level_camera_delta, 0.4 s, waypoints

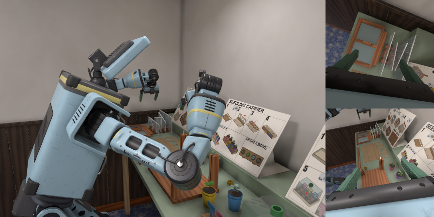R 137 204 964, -12 50 86, 97 -13 21, 110. L -109 312 1665, -22 89 40, 89 1 46, 110. Base. Camera 580, 0 22 97, 100 0 0

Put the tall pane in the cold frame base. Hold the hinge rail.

R501500499 L501499499500500500500 B543536444
